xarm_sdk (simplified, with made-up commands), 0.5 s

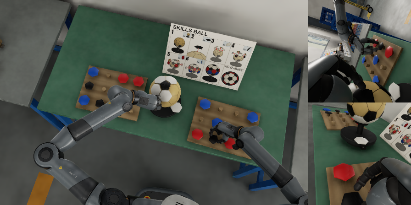R 473 -193 839, -28 27 -92, 74 67 -3, 17, tips 16 23 124, 26 70 125, 6 44 75, -13 40 67. L 563 122 1000, 48 -27 -83, 29 95 -14, 12, tips 16 -27 123, 25 -66 124, 6 -45 64, -14 -43 56. Base. Camera 103 66 2334, 32 4 -95, 13 -99 0
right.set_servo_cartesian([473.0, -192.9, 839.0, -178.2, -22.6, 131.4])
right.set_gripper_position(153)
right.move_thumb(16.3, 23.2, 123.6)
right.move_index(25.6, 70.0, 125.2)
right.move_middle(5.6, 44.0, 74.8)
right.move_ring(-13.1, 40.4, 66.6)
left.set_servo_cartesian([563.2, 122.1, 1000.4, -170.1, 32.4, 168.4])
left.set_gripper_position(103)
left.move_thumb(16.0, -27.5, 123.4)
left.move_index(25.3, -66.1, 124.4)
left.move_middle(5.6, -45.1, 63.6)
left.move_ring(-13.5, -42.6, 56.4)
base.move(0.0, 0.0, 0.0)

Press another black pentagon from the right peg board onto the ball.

right.set_servo_cartesian([472.1, -190.9, 827.6, -178.6, -22.5, 131.7])
right.set_gripper_position(152)
right.move_thumb(16.2, 23.5, 123.3)
right.move_index(25.3, 69.9, 125.2)
right.move_middle(5.6, 44.0, 74.9)
right.move_ring(-13.1, 40.4, 66.7)
left.set_servo_cartesian([566.7, 120.8, 997.6, -170.2, 32.4, 168.4])
left.set_gripper_position(0)
left.move_thumb(17.1, -32.5, 122.4)
left.move_index(24.3, -61.1, 123.4)
left.move_middle(5.6, -45.1, 64.6)
left.move_ring(-13.5, -42.6, 57.5)
